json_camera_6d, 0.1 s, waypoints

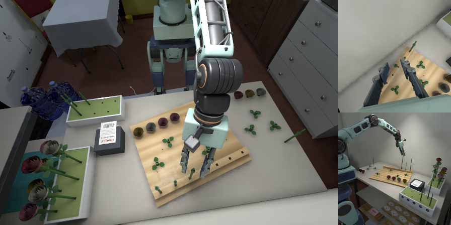R 73 162 459, -7 83 56, -96 -21 18, 41. Base. Camera 1524, -5 -53 -85
{"arm": {"position": [0.073, 0.162, 0.459], "rotation": [-0.265, 0.523, -0.810, -0.961, -0.208, 0.180], "gripper": 0.041}, "base": [0.000, 0.000, 0.000]}

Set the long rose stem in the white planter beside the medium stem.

{"arm": {"position": [0.073, 0.161, 0.459], "rotation": [-0.265, 0.523, -0.810, -0.961, -0.208, 0.180], "gripper": 0.001}, "base": [0.000, 0.000, 0.000]}
